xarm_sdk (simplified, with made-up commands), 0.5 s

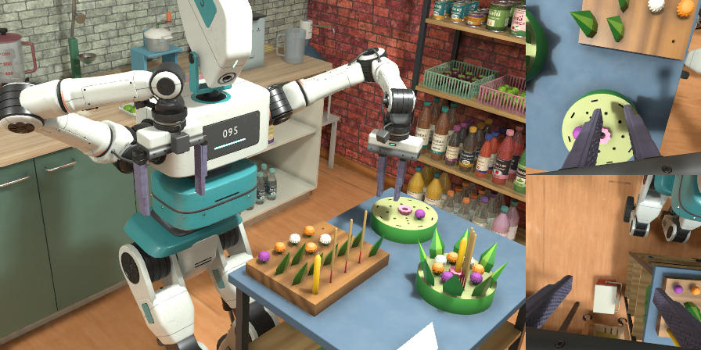R 303 -277 1107, 0 0 -100, 0 100 0, 128. L 428 312 970, 1 1 -100, -93 -37 -1, 35. Base. Camera 1262 -897 1752, -66 60 -46, 66 75 3
right.set_servo_cartesian([303.3, -277.0, 1107.0, -180.0, 0.0, 180.0])
right.set_gripper_position(850)
left.set_servo_cartesian([428.1, 311.6, 970.1, -179.5, 0.2, -68.2])
left.set_gripper_position(230)
base.move(0.0, 0.0, 0.0)

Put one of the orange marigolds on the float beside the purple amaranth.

right.set_servo_cartesian([303.3, -277.1, 1106.9, -180.0, 0.0, 180.0])
left.set_servo_cartesian([369.3, 170.6, 961.6, -180.2, 0.1, -20.6])
